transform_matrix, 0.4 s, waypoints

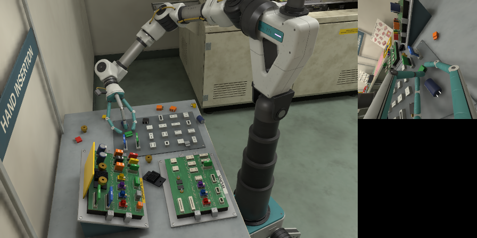R 485 -285 35, 3 87 -49, -2 -49 -87, 38, tips 0 18 188, 25 14 199, -25 15 200. Base. Camera 758 748 892, -35 -71 -61, -89 45 -1
matrix: 0.999 -0.021 0.033 0.485 -0.039 -0.494 0.869 -0.285 -0.002 -0.869 -0.494 0.035; gripper: 0.038; thumb: 0.000 0.018 0.188; index: 0.025 0.014 0.199; middle: -0.025 0.015 0.200
base: 0.000 0.000 0.000

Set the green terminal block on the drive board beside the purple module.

matrix: 0.999 -0.013 0.035 0.485 -0.037 -0.498 0.866 -0.279 0.006 -0.867 -0.498 0.023; index: 0.026 0.014 0.199
